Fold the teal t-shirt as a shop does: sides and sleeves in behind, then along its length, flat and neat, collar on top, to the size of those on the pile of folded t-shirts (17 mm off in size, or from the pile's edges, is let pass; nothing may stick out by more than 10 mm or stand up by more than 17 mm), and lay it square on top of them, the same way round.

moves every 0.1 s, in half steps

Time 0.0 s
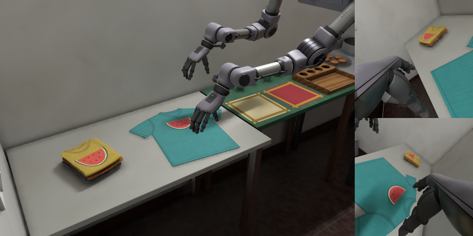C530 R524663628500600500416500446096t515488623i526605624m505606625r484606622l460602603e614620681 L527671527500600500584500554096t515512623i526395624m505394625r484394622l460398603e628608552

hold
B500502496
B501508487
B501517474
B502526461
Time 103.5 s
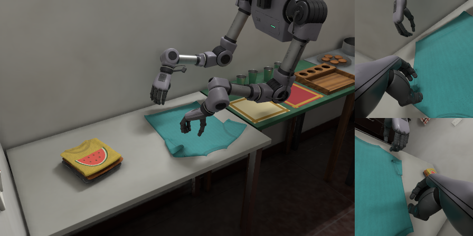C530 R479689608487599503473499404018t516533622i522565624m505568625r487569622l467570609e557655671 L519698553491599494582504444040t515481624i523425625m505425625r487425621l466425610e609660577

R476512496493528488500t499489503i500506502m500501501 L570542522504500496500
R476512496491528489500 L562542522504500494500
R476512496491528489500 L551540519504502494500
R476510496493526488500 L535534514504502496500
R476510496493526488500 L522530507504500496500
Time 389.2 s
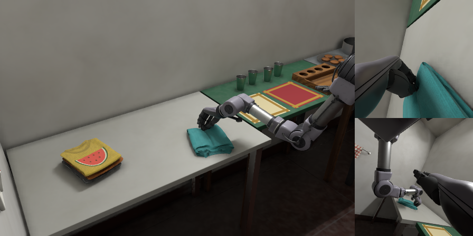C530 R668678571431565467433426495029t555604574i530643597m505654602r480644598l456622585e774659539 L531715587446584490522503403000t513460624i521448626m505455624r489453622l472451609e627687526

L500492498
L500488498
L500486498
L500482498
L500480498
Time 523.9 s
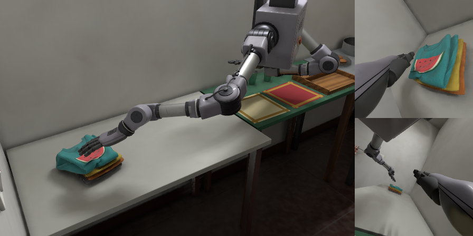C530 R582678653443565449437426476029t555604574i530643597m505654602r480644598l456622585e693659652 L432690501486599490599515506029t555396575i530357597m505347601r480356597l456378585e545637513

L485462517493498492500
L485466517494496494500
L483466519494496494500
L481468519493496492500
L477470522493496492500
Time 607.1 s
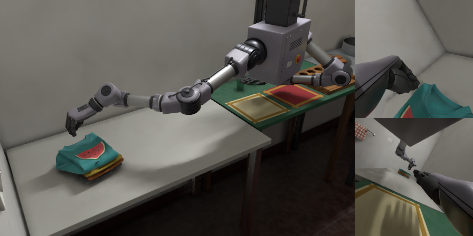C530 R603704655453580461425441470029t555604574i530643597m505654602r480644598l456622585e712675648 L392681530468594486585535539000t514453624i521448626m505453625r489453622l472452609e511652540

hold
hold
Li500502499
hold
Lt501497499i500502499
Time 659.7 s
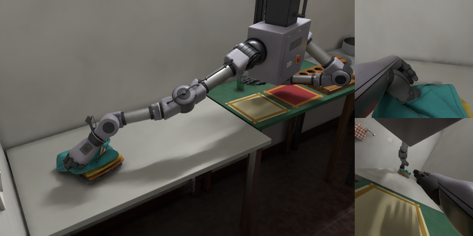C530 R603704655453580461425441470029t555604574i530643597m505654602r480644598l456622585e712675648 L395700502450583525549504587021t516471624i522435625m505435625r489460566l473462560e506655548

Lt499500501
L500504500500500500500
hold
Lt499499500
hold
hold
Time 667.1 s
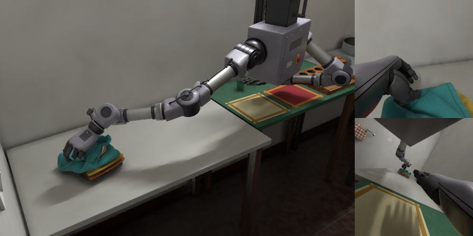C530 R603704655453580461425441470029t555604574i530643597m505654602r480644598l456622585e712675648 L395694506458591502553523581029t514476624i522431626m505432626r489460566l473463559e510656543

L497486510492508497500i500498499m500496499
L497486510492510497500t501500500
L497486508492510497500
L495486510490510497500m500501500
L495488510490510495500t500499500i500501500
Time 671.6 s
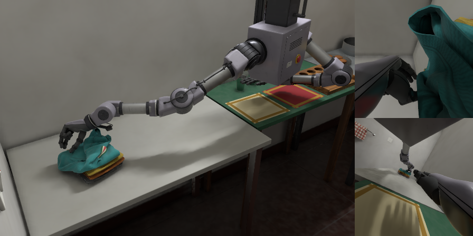C530 R603704655453580461425441470029t555604574i530643597m505654602r480644598l456622585e712675648 L385698524456568442582504443030t515476624i522431625m505431625r489460566l473463559e504661556

hold
hold
L500502500500500502500
L500504500
L500506500500500502500
L498504502502500502500
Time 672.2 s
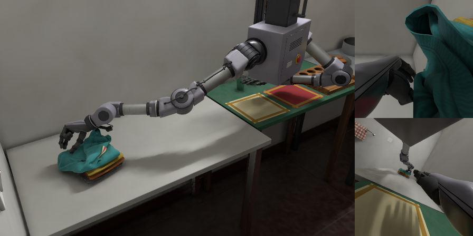C530 R603704655453580461425441470029t555604574i530643597m505654602r480644598l456622585e712675648 L385698524455568442582506443030t515476624i522431625m505431625r489460566l473463559e504661555

L498504502502500504500
L500504500502500504500
L500506500
L500504500502500502500
L498502502
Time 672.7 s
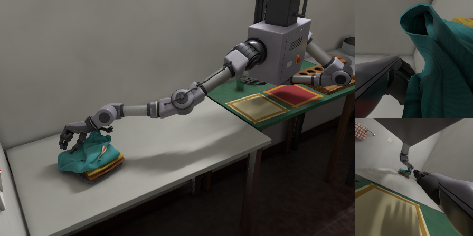C530 R603704655453580461425441470029t555604574i530643597m505654602r480644598l456622585e712675648 L384700525454568443582509444030t515476624i522431625m505431625r489460566l473463559e504662555

L500500500
hold
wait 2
L502500500t500497500i500504500m500504500
L504500498500500502500t500496500i500505500m500505500
Lt500496500i500505500m500505500
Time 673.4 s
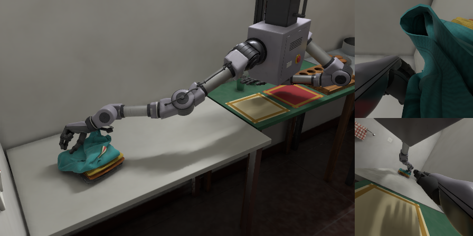C530 R603704655453580461425441470029t555604574i530643597m505654602r480644598l456622585e712675648 L385699524453568443582509444025t515473624i522434625m505434625r489460566l473463559e505662554

L504500496502500502500t500496500i499505500m500505500
L504500498t500497500i500505500m500505500
L506500498502500502500t500497500i499505500m500505500
L506502498502500504500t500497500i499506500m500506500
L506502496502500504500t500496500i499506500m500506500
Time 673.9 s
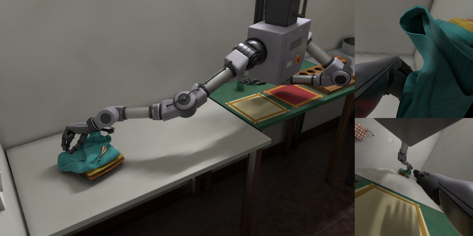C530 R603704655453580461425441470029t555604574i530643597m505654602r480644598l456622585e712675648 L386700524452568444582512444012t515469624i521441626m505441626r489460566l473463559e507663551

L504500498502500504500i499506500m500506500
L504498498t500496500i499506499m500506499
Lt500496500i499507499m500506499
Lt500496500m500505500
Lt500496500i500504499m500504500
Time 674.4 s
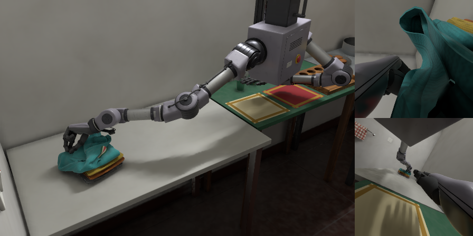C530 R603704655453580461425441470029t555604574i530643597m505654602r480644598l456622585e712675648 L387699523451568445582514444000t515463624i521450625m505451625r489460566l473463559e509662548

Lt500495500m500503500
Lt500495500
Lt500494500
Lt500493499
Lt500492499
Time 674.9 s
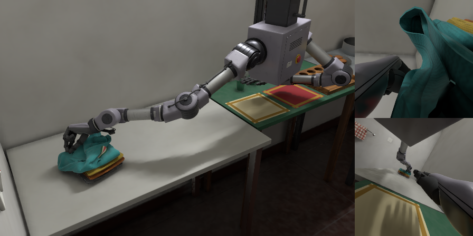C530 R603704655453580461425441470029t555604574i530643597m505654602r480644598l456622585e712675648 L387699523451568445582514444000t515460626i521450625m505452626r489460566l473463559e509662548

Lt501489496i500505498m500505497
Lt503474489i499513495m500512493r500500497l500499498
Lt506461479i498521490m500519488l500500497
Lt507459476i498524488m500520487r500500497
Lr500500497l500500498
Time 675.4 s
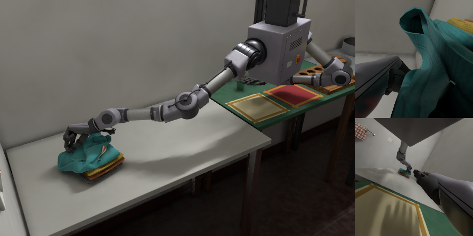C530 R603704655453580461425441470029t555604574i530643597m505654602r480644598l456622585e712675648 L387699523451568445582514444000t514456624i521450626m505455624r489460563l473463557e509662548

Lt507462477m500517488r500500497l500500498
Lr500500497l500500498
L500496500r500500497l500500498
L500490500r500499497l500499498
L500488500l500499498
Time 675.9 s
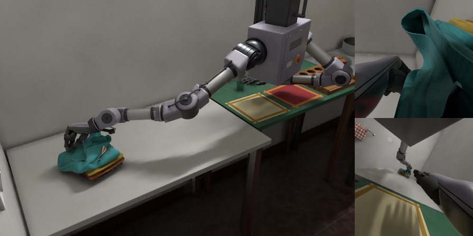C530 R603704655453580461425441470029t555604574i530643597m505654602r480644598l456622585e712675648 L387699523451568445582514444000t514455624i521450626m505455624r489460558l473462554e509662548

L500488500r500499498l500499498
L502488500r500499499
L502486500502498500500r500499499l500499499
L502488502504498500500t500502500i500499500m500494501r500500502l500500502
L502490502504498498500r500501505l500501504
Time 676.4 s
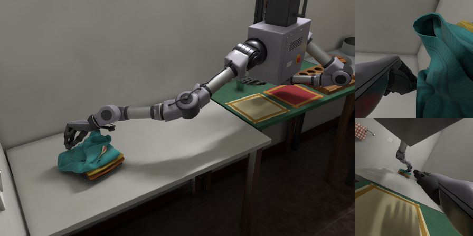C530 R603704655453580461425441470029t555604574i530643597m505654602r480644598l456622585e712675648 L387695523452568445582514445000t515456624i521449626m505454625r488458557l473461552e510660546

L502488502504496498500t500502500i500499500m500495501r500501507l500501505
L502488502504496498500t500496498i500502499m500499500
L502490502504496498500t500497498r500500502
L504492504t500496498i500503499r500500499
L504494504502498498500m500501500r500500498l500500499
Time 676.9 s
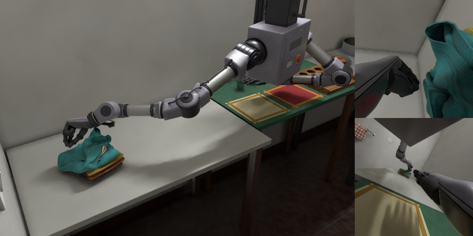C530 R603704655453580461425441470029t555604574i530643597m505654602r480644598l456622585e712675648 L388693524455571446584514448000t515458624i521447626m505450625r489459563l473462557e510658544

L504496502502498498500
L502494502504496498500r500500499l500500498
L502496502r500500499
Lm500501499
hold
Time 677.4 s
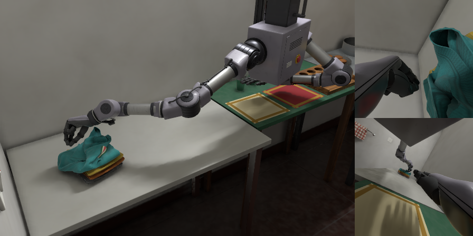C530 R603704655453580461425441470029t555604574i530643597m505654602r480644598l456622585e712675648 L389692525457573446585514450000t515458624i521448626m505450625r489459561l473462555e510657543

hold
L498502500t500498499i500501499m500499500
L496504498498502500500t500507500i501492501m500491501r500500502l500500502
L492506499496502500500t500517500i501485501m500482501r500500504l500500504
L492506499496502500500t500519501i502483501m500481501r500501505l500500504
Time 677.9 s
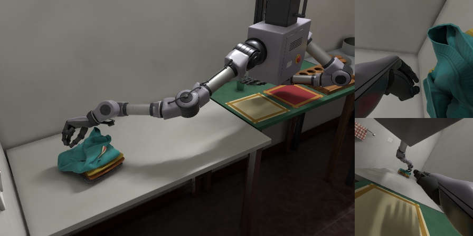C530 R603704655453580461425441470029t555604574i530643597m505654602r480644598l456622585e712675648 L387693524456572446585513449015t515468624i522438627m505438626r489460564l473462558e509658545

L492508499496502500500i501488499
L492508497496502500500m500495500
L490508499496504500500
L492508499496504498500t501500500i500500499m500500499
L492508499496502498500i500501500
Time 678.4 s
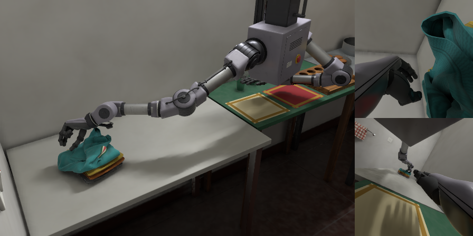C530 R603704655453580461425441470029t555604574i530643597m505654602r480644598l456622585e712675648 L385695524455570445583511446033t515477624i523429625m505430625r489460566l473462559e506660551

L494510498496502500500
L496510500496504500500
L498510498496504500500
L498508500496502500500
L498508500
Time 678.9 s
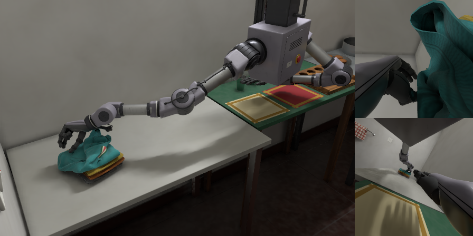C530 R603704655453580461425441470029t555604574i530643597m505654602r480644598l456622585e712675648 L384697524454568443582509444032t515477624i523430625m505430625r489460566l473462559e505661554

L500508500
L500508500
L500508500
L500506500
L500506500
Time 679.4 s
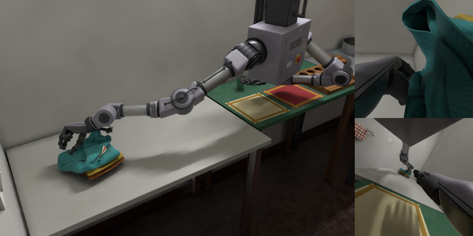C530 R603704655453580461425441470029t555604574i530643597m505654602r480644598l456622585e712675648 L384699524454568443582509444032t515477624i523430625m505430625r489460566l473462559e504661555

L500506500
L500504500
L500502500
L500502500
hold
hold
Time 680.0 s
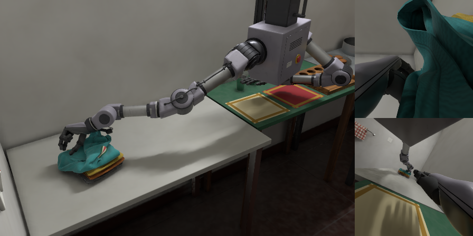C530 R603704655453580461425441470029t555604574i530643597m505654602r480644598l456622585e712675648 L384700524454568443582509444032t515477624i523430625m505430625r489460566l473462559e504662556

hold
L500502500
L500504500
hold
Lt499500500i500499500
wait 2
L500502500498500498500t501497500i500504500m500503500
L500502500498500496500t501495500i500505500m500504500
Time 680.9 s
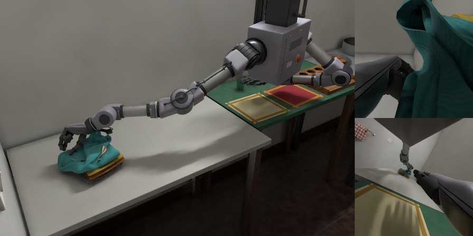C530 R603704655453580461425441470029t555604574i530643597m505654602r480644598l456622585e712675648 L384700524454568443582509444031t514476624i523430625m505430625r489460566l473462559e504662556

L502502500498500496500i499505500m500504500
L504502498t500496500i499506500m500504500
L508502495t500496500i499506500m500504500
L508502495i499506499m500504500
L506502498t500496500i499507499m500504500
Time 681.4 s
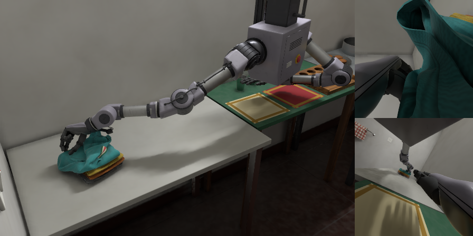C530 R603704655453580461425441470029t555604574i530643597m505654602r480644598l456622585e712675648 L385701523455568442582507444017t515470624i522438626m505437625r489460566l473462559e504662555

L506502498t500496500m500504500
L506502496502500502500t500496500i500505500m500505500
L506502496t500496500i500505500m500505500
L506502498502500502500t500496500i500505500m500505500
L506502498502500502500t500496500i499506500m500505500
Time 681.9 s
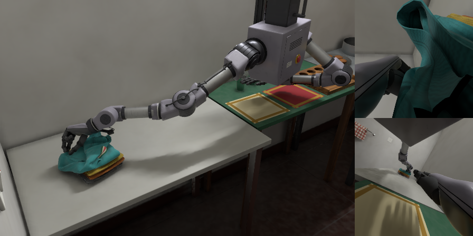C530 R603704655453580461425441470029t555604574i530643597m505654602r480644598l456622585e712675648 L386701522454568443582508444005t515464624i521444626m505444625r489460566l473462559e506662552

Lt500496500i499507499m500505500
Lt500495500i499508498m500505500
Lt500495500m500505500
Lt500494500m500505500
Lt501492499i500503499
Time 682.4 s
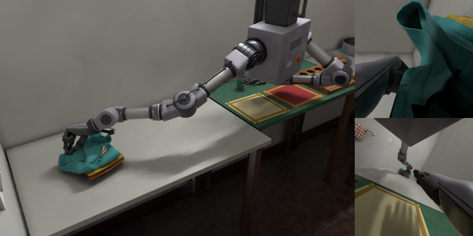C530 R603704655453580461425441470029t555604574i530643597m505654602r480644598l456622585e712675648 L386701522454568444582509444000t514461625i521448626m505451626r489460566l473462559e507662551

Lt501491499
Lt502487496i499508498m500505498r500499499
Lt504472488i499517494m500513493r500500498l500500498
Lt507459477i498525488m500519487r500500497
Lt507458477r500500497l500500497
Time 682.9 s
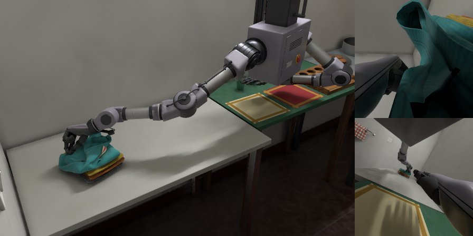C530 R603704655453580461425441470029t555604574i530643597m505654602r480644598l456622585e712675648 L386701522454568444582509444000t514460626i521449626m505456625r489460564l473462558e507662551

Lt505464482i498520491m500512491r500500497
Lt506462480i498522490m500513491r500500497l500500498
L502500500t507458477i498525488m500515490r500500497l500500498
L500496500t507457475i498526487m500516489r500500497l500500498
L500492500t507459477i498525488m500515490r500499497l500499498
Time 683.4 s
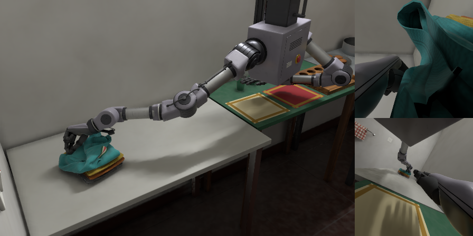C530 R603704655453580461425441470029t555604574i530643597m505654602r480644598l456622585e712675648 L387700522454568444582509444000t514459625i521448626m505457624r489460559l473462554e507662551

L500488502500500502500t505466484i498521491m500511493r500499497l500499498
L500486502t504474489i499516493m500507495r500499497l500499498
L502486502t503477491i499515494m500506496r500499498l500499498
L502486500502498500500r500499499l500499498
L502486500504498500500r500498500
